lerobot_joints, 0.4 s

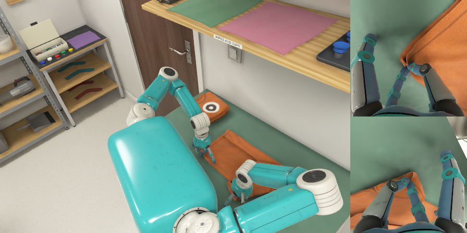R joints 100 35 -109 124 80 -44 8, 295 -54 826, -5 20 -98, -20 96 21, 0, tips 0 -8 126, 75 0 122, 0 4 127, -75 0 122. L joints 65 65 -84 139 -111 77 102, 284 228 814, -1 -1 -100, 98 21 -1, 0, tips 0 5 124, 75 0 122, 0 -7 125, -76 0 122. Torso joints 411. Base. Camera -73 -570 1895, 22 70 -68, 90 -42 -14
{"right_j1.pos": 100.0, "right_j2.pos": 34.9, "right_j3.pos": -109.0, "right_j4.pos": 123.9, "right_j5.pos": 80.1, "right_j6.pos": -43.9, "right_j7.pos": 7.8, "right_grip.pos": 0, "right_thumb_x.pos": 0.0, "right_thumb_y.pos": -7.5, "right_thumb_z.pos": 125.6, "right_index_x.pos": 75.1, "right_index_y.pos": 0.0, "right_index_z.pos": 122.1, "right_middle_x.pos": 0.0, "right_middle_y.pos": 3.6, "right_middle_z.pos": 126.8, "right_ring_x.pos": -75.2, "right_ring_y.pos": 0.0, "right_ring_z.pos": 122.2, "left_j1.pos": 65.5, "left_j2.pos": 64.6, "left_j3.pos": -84.0, "left_j4.pos": 138.5, "left_j5.pos": -111.5, "left_j6.pos": 76.6, "left_j7.pos": 101.9, "left_grip.pos": 0, "left_thumb_x.pos": 0.0, "left_thumb_y.pos": 5.3, "left_thumb_z.pos": 123.7, "left_index_x.pos": 75.0, "left_index_y.pos": 0.0, "left_index_z.pos": 121.8, "left_middle_x.pos": 0.0, "left_middle_y.pos": -6.8, "left_middle_z.pos": 125.0, "left_ring_x.pos": -76.0, "left_ring_y.pos": 0.0, "left_ring_z.pos": 121.9, "t1.pos": 410.8, "forward.pos": 0.0, "left.pos": 0.0, "turn_left.pos": 0.0}

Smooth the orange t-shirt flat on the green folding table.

{"right_j1.pos": 101.1, "right_j2.pos": 36.4, "right_j3.pos": -108.0, "right_j4.pos": 124.9, "right_j5.pos": 81.5, "right_j6.pos": -43.8, "right_j7.pos": 6.8, "right_grip.pos": 0, "right_thumb_x.pos": 0.0, "right_thumb_y.pos": 18.8, "right_thumb_z.pos": 107.2, "right_index_x.pos": 74.8, "right_index_y.pos": 0.0, "right_index_z.pos": 122.3, "right_middle_x.pos": 0.0, "right_middle_y.pos": -33.8, "right_middle_z.pos": 99.6, "right_ring_x.pos": -75.1, "right_ring_y.pos": 0.0, "right_ring_z.pos": 122.2, "left_j1.pos": 65.9, "left_j2.pos": 65.3, "left_j3.pos": -83.1, "left_j4.pos": 137.5, "left_j5.pos": -107.5, "left_j6.pos": 75.9, "left_j7.pos": 100.0, "left_grip.pos": 0, "left_thumb_x.pos": 0.0, "left_thumb_y.pos": -16.9, "left_thumb_z.pos": 107.9, "left_index_x.pos": 75.6, "left_index_y.pos": 0.0, "left_index_z.pos": 121.7, "left_middle_x.pos": 0.0, "left_middle_y.pos": 25.6, "left_middle_z.pos": 98.4, "left_ring_x.pos": -75.6, "left_ring_y.pos": 0.0, "left_ring_z.pos": 122.1, "t1.pos": 410.7, "forward.pos": 0.0, "left.pos": 0.0, "turn_left.pos": 0.0}
